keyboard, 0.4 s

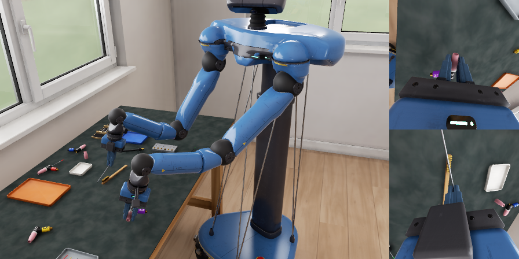R -399 830 1381, -24 97 -7, -96 -23 16, 2. L -253 830 1014, -29 96 3, -95 -30 8, 18. Base. Camera 897, -1 44 90, 100 3 0

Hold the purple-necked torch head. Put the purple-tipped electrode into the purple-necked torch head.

R> d78 r1 s79 q3 j2 x2 L> x18
